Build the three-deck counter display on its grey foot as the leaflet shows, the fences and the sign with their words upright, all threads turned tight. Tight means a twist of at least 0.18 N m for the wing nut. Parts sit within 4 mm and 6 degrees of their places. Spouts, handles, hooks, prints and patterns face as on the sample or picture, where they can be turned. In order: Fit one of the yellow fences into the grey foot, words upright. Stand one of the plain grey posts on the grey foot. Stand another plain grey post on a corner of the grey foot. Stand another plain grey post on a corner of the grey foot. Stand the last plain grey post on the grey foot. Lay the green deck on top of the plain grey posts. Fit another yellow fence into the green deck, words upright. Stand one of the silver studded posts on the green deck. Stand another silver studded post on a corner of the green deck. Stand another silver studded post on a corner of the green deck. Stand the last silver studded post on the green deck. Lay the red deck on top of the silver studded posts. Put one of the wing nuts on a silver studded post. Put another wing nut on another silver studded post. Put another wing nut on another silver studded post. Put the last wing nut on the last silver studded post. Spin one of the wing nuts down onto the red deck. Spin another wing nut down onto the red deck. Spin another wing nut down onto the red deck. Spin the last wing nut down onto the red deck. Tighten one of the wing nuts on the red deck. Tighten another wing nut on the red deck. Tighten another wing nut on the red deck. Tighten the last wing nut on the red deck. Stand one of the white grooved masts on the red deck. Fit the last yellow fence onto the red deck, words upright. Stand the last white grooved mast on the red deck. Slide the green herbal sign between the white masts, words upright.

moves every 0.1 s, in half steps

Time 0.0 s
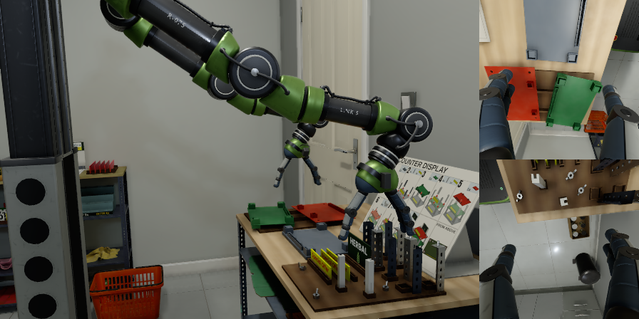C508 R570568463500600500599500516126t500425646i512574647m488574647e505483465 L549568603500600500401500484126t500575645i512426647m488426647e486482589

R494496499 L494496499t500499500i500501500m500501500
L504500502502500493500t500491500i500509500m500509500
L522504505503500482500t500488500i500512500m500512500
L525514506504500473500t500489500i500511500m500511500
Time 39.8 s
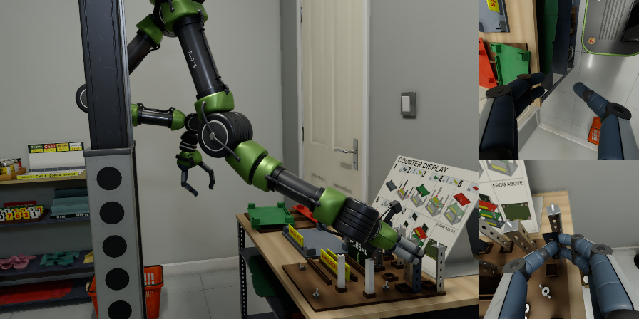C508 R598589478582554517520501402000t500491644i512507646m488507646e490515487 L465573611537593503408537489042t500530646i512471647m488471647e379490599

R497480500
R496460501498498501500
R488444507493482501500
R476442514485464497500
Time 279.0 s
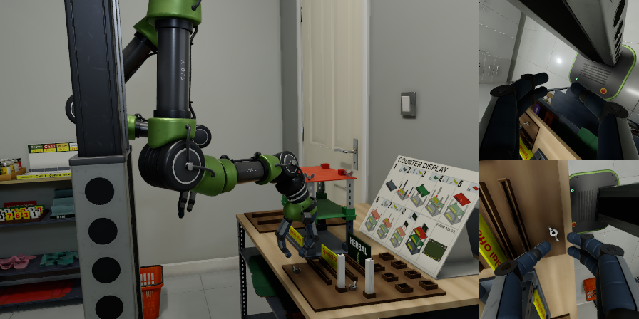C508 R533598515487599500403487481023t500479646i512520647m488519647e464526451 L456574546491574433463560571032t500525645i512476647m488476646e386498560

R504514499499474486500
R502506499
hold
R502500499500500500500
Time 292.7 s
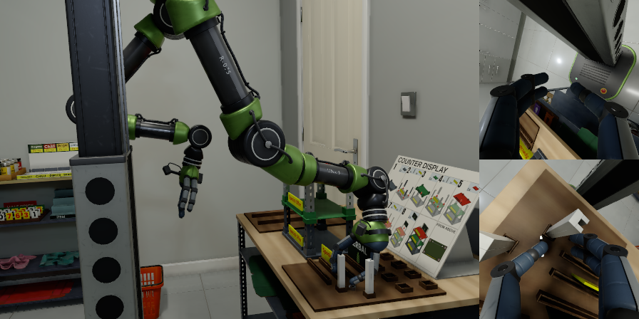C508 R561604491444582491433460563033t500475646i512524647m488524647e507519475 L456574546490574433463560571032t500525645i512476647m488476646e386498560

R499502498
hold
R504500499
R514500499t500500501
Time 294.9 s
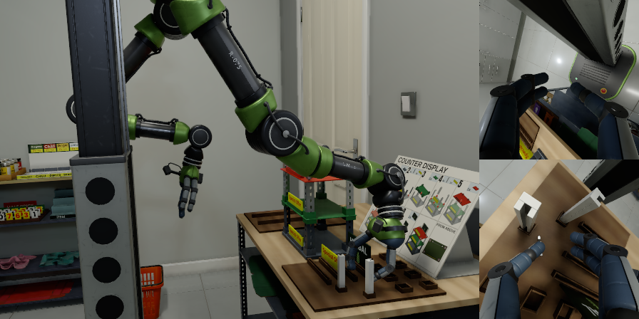C508 R571602491444582491433461563037t500470646i512524647m488524647e517514478 L456574546490574433462560571032t500525645i512476647m488476646e386498560

R503440497503504487500t500505500i500494500m500495500
R508454491507508464500t500506499
R510480484510512446500t500506499m500495500
R507510477513514433500t500506500m500497500
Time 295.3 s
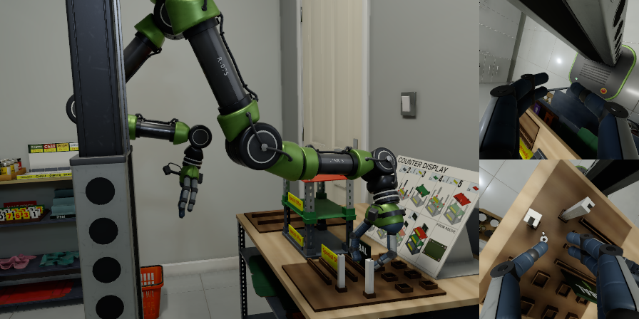C508 R573595489462593497429473565027t500475645i512519647m488520647e505521473 L456574546490574433463560571032t500525645i512476647m488476646e386498560

R504526476513512433500t500505500
R498528478513508446500t500505500
R497520487510504461500t500503499i500497499m500497499
R498510491505502478500t500502500i500500499m500499500
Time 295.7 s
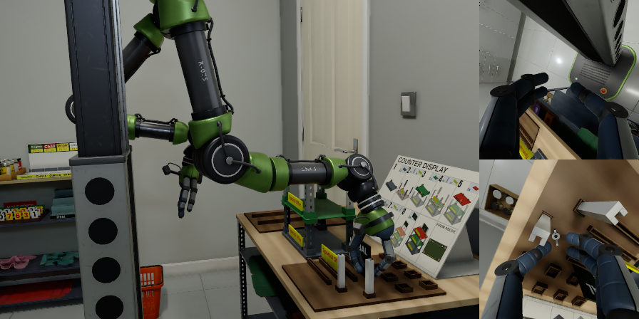C508 R574600486492600504426491567020t500481645i512517647m488518646e488526466 L456574546491574433463560571032t500525645i512476647m488476646e386498560

hold
R500502500i500501500
hold
hold
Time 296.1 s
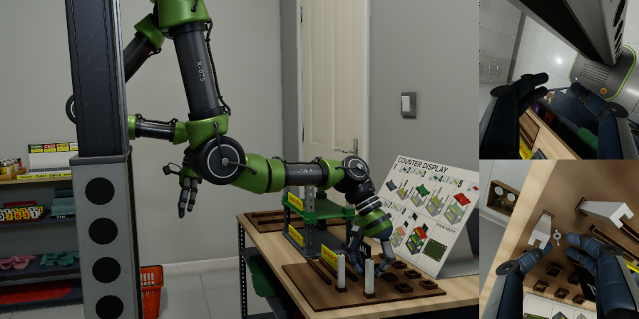C508 R574600486494600505426493567020t500481646i512518646m488518646e485526465 L456574546490574433463560571032t500525645i512476647m488476646e386498560

R500506497500496500500
R503512495500492500500
R503524495
R503532497
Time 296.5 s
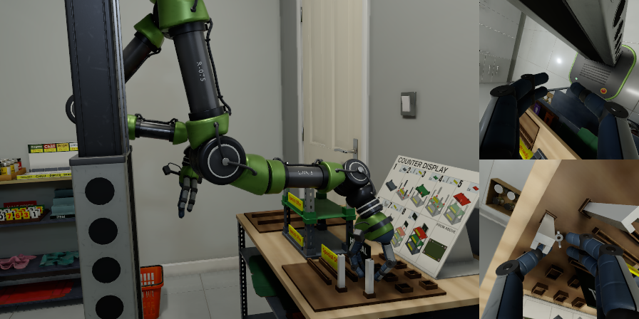C508 R575603486494600504424493565020t500481646i512518646m488518646e486526465 L456574546490574433463560571032t500525645i512476647m488476646e386498560

R500538500
R500536500
R497526500
hold
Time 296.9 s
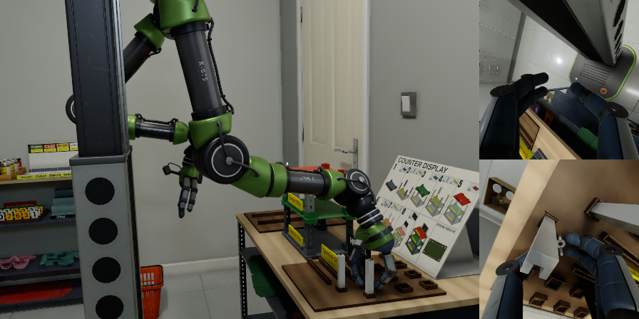C508 R575608486494600504424493564020t500481646i512518646m488518646e487526466 L456574546490574433463560571032t500525645i512476647m488476646e386498560

hold
Rt500504500i500497500m500496500
Rt500505500i500496500m500495500
Rt500505500i500496500m500495500
Rt500505500i500496500m500495500
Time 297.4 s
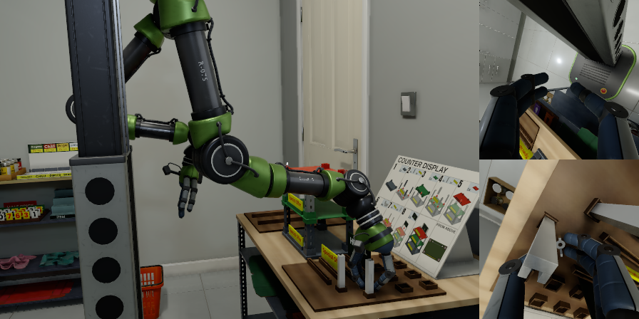C508 R575609486494600504424493564012t500485646i512515646m488514647e487526466 L456574546490574433463560571032t500525645i512476647m488476646e386498560

Rt500505500i500496500m500495500
Rt500505500i500496500m500495500
Rt500501500i500496500m500495500
Rt500506497i500497499m500495498
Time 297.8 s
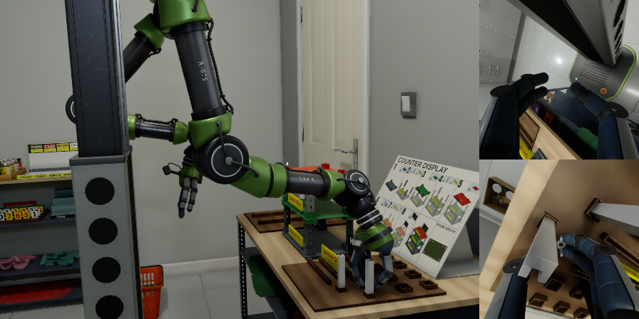C508 R575608486494600504424493564006t500488646i512512647m488511647e487526466 L456574546490574433463560571032t500525645i512476647m488476646e386498560

Rt500516491i500489495m500488494
Rt500526485i500482491m500481490
Rt500526485i500480490m500480490
Rt500521487i500484492m500483491
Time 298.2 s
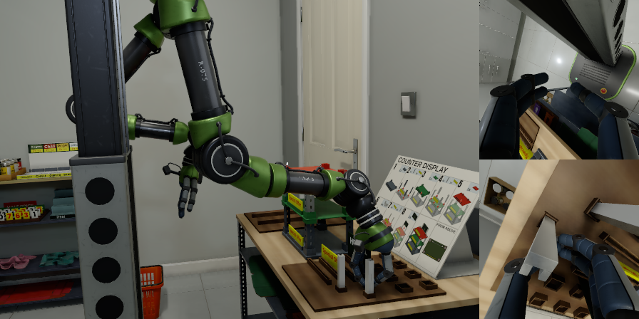C508 R575608486494600504424493564000t500494643i512507644m488506645e487526466 L456574546490574433463560571032t500525645i512476647m488476646e386498560

hold
hold
R499484498
R499462498
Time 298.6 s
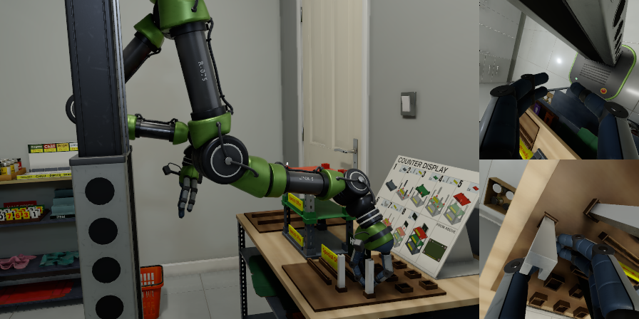C508 R574607486494600504424493564000t500494643i512507644m488506645e487526466 L456574546490574433463560571032t500525645i512476647m488476646e386498560

R500438500t500519489i500486494m500485493
R500424500t500514493i500491496m500490495
R500406500
R500392503500498497500
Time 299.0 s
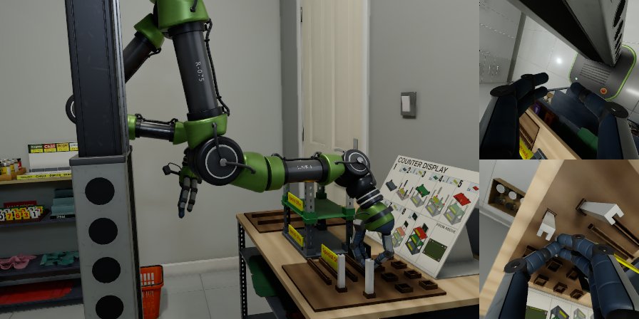C508 R575594486494600504424493564000t500494643i512507644m488506645e485526465 L456574546490574433463560571032t500525645i512476647m488476646e386498560

R498376517495486491500t500516491i500490495m500489494
R500368538491470482500t500518489i500488494m500487493
R499372572485450469500t500520488i500486493m500485492
R498384602482432458500t500521487i500485493m500484492
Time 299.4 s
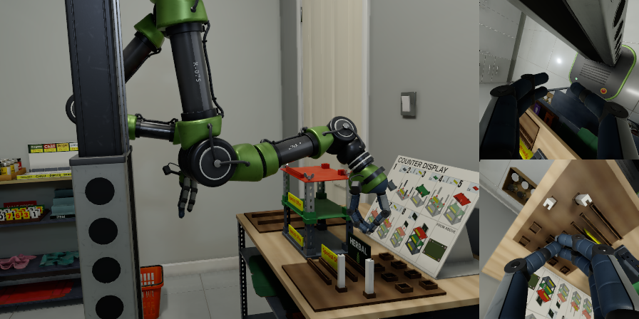C508 R575573493506600499413506549000t500494643i512507644m488506645e480527464 L456574546490574433462560571032t500525645i512476647m488476646e386498560

R495398625482426455500
R494406636485426459500
R491414641490436465500
R487420644493444472500
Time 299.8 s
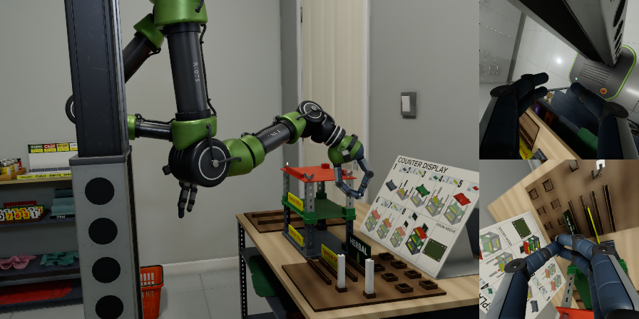C508 R575557516531595497405531509000t500494643i512507644m488506645e477527464 L456574546490574433463560571032t500525645i512476647m488476646e386498560

R486426645497454477500
R484430646498462481500
R484436649502470486500
R484442652502476490500t500519489i500487494m500486493
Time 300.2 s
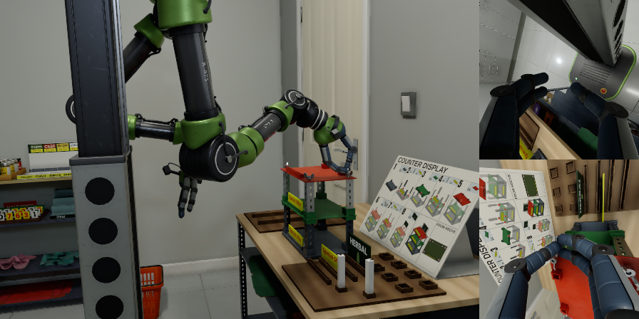C508 R573545541541591503409541488000t500494643i512507644m488506645e482526471 L456574546490574433463560571032t500525645i512476647m488476646e386498560

R483450655502484493500t500515491i500490495m500489494
R485456656503490495500t500514492i500491496m500490495
R487462659502494496500
R487468659503496497500
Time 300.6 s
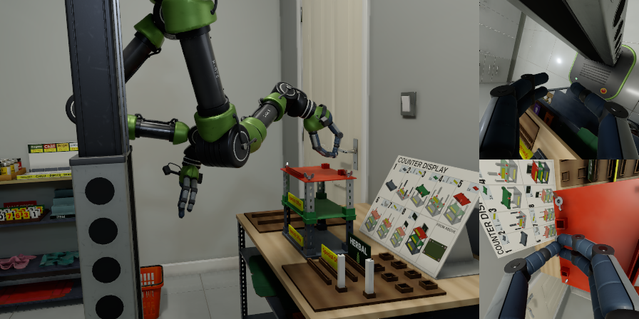C508 R571538568543590507412544483000t500494643i512507644m488506645e489522487 L456574546490574433463560571032t500525645i512476647m488476646e386498560

R487474659t500516491i500490495m500489494
R486482658503500497500t500518489i500488494m500487493
R485496651t500520488i500486493m500485492
R485514631503500497500t500521487i500485493m500484492
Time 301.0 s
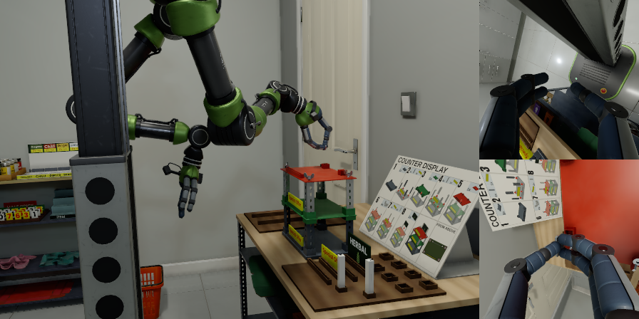C508 R569536595544589507412545483000t500494643i512507644m488506645e494512508 L456574547490574433463560571032t500525645i512476647m488476646e386498560

R489532588
R494544543
R496536511
R499518498t500517491i500489495m500488494
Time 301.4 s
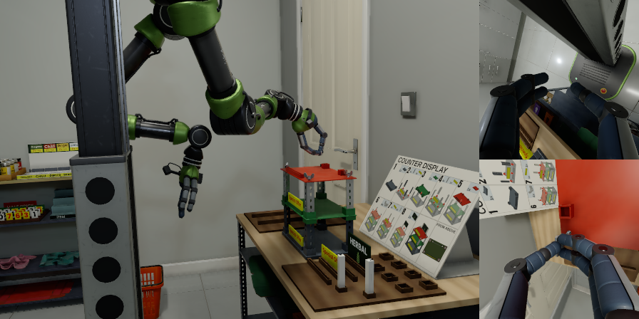C508 R568542603545589508412545484000t500494643i512507644m488506645e495506516 L456574547490574433463560571032t500525645i512476647m488476646e386498561

Rt500514492i500491496m500490495
hold
hold
R499500498
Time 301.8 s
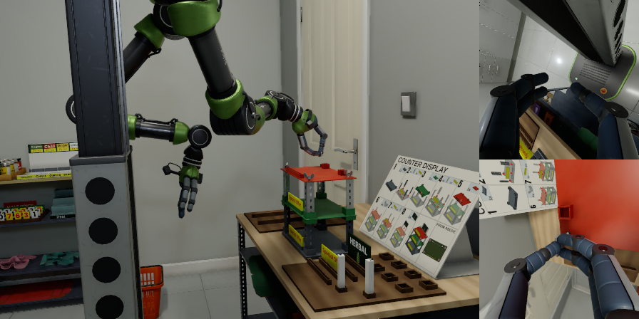C508 R568542603545589508412545484000t500494643i512507644m488506645e495506516 L456574547490574433463560571032t500525645i512476647m488476646e386498560

R500504497
R500508497
R500512497
R500512497
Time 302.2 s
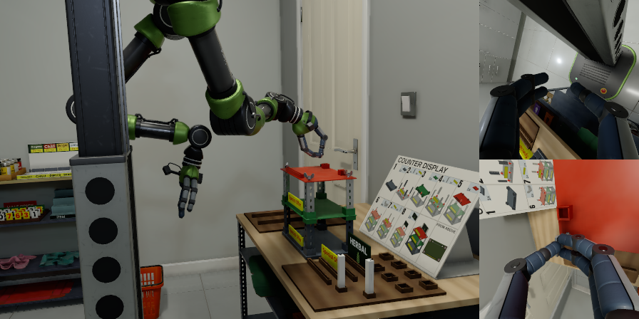C508 R568544603545589508412545484000t500494643i512507644m488506645e495506516 L456574547490574433463560571032t500525645i512476647m488476646e386498561

R500512497498500501500
R499512498
R500512500
R499514498499500498500
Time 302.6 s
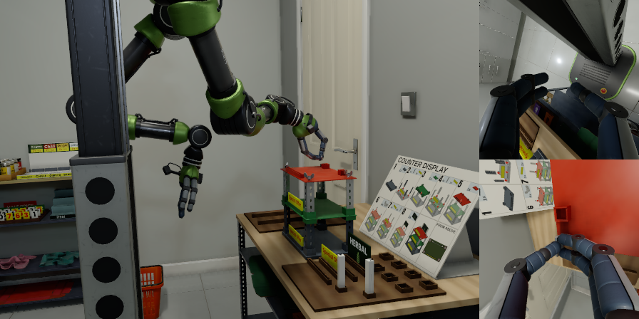C508 R568546603544589507412545483000t500494643i512507644m488506645e496505516 L456574547490574433463560571032t500525645i512476647m488476646e386498560

R500514497
R500512497
R500512497
R499512498
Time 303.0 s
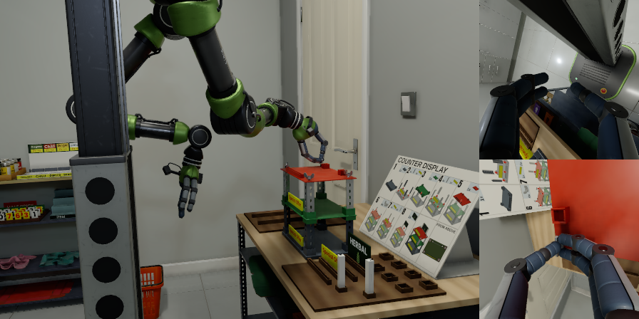C508 R569549603545589507412545483000t500494643i512507644m488506645e496505516 L456574547490574433463560571032t500525645i512476647m488476646e386498560

R499512498
R499510498
R499510498
hold
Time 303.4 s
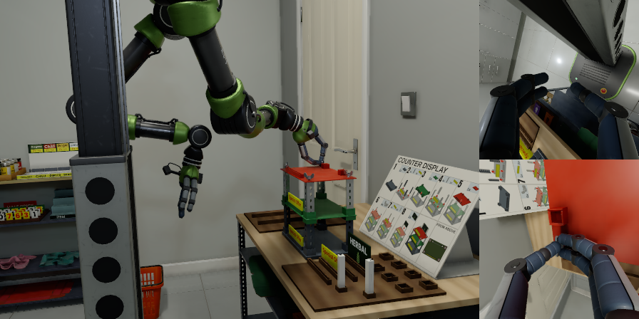C508 R569551604545589507413545483000t500494643i512507644m488506645e496505517 L456574547490574433463560571032t500525645i512476647m488476646e386498560

hold
Rt500517491i500489495m500488494
Rt500519489i500487494m500486493
Rt500521487i500485493m500484492
hold
Rt500520488i500486493m500485492
Rt500511494i500493497m500493496
Rt500497500i500503501m500504501
Rt500490502i500508502m500510502
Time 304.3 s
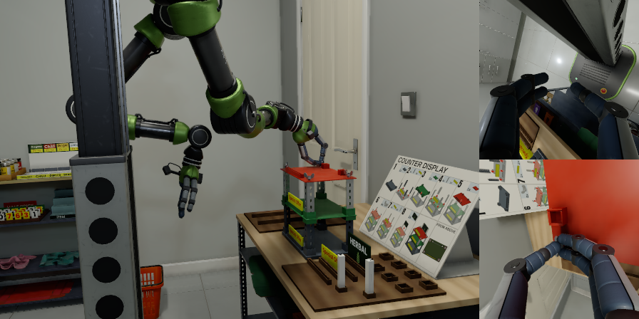C508 R568551604545589507413545483000t500493643i512508645m488506645e496505517 L456574547490574433463560571032t500525645i512476647m488476646e386498560

Rt500488503i500509503m500511503
Rt500488503i500508502m500509502
Ri500504501m500504501
Rt500499500m500504501
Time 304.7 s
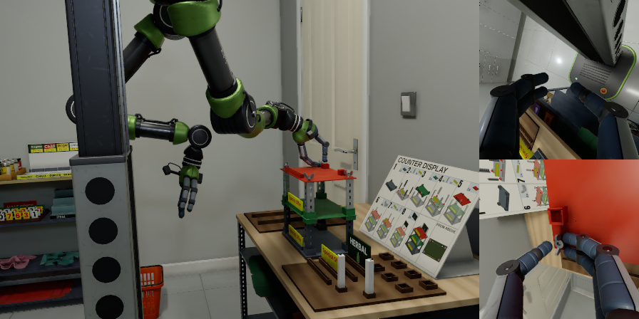C508 R568551604545589507413545483016t500481646i512514646m488514646e496505517 L456574547491574433463560571032t500525645i512476647m488476646e386498560

R499494496t500502500i500503501
R499476496m500504501
R499454496501502502500i500503501
R501434494505506503500i500501500m500501500
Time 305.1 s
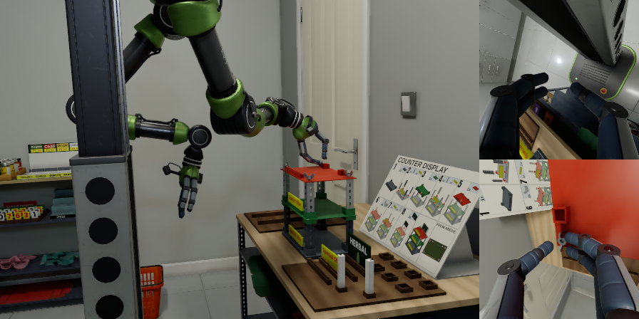C508 R568546604544589507412545484017t500483646i512517647m488517647e496505516 L456574547490574433463560571032t500525645i512476647m488476646e386498560

R501430489516516507500t500494500i500506500m500506500
R505442478535538515500t500485500i500514500m500514500
R506460467553558524500t500478500i500521500m500521500
R509478460565572530500t500481500i500519500m500519500
